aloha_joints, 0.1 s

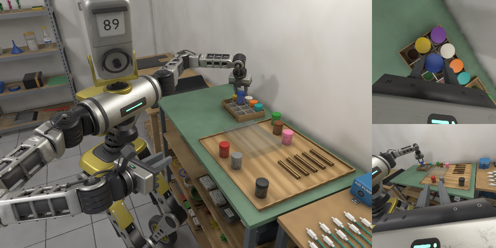R joints 72 76 -68 117 -19 52 -74, 370 -134 268, 0 98 -17, 100 0 0, 21. L joints 90 118 -89 98 -110 88 81, 181 681 105, -7 33 -94, 98 19 0, 43. Torso joints 342. Base. Camera 777 -518 705, -55 66 -51, 79 62 -5
[1.572, 2.051, -1.552, 1.708, -1.913, 1.540, 1.414, 0.39, 1.253, 1.330, -1.181, 2.040, -0.336, 0.915, -1.295, 0.19, 0.342, 0.000, 0.000, 0.000]

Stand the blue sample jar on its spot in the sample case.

[1.591, 2.051, -1.639, 1.706, -1.932, 1.474, 1.437, 0.34, 1.268, 1.331, -1.197, 2.040, -0.330, 0.914, -1.300, 0.19, 0.342, 0.000, 0.000, 0.000]
